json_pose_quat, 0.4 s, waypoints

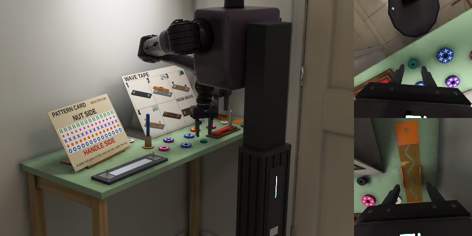R 532 -466 45, 0 1 -100, 15 -99 -1, 71. L 322 -132 40, 0 0 -100, 43 90 1, 45. Base. Camera -1259 1475 732, 71 -65 -27, -68 -74 0
{"right": {"position": [0.532, -0.466, 0.045], "rotation": [0.003, -0.997, -0.074, 0.001], "gripper": 0.071}, "left": {"position": [0.322, -0.132, 0.040], "rotation": [0.002, 0.223, 0.975, 0.003], "gripper": 0.045}, "base": [0.000, 0.000, 0.000]}

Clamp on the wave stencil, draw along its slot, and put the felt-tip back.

{"right": {"position": [0.532, -0.463, 0.019], "rotation": [0.002, -0.997, -0.077, 0.000]}, "left": {"position": [0.320, -0.131, 0.018]}}
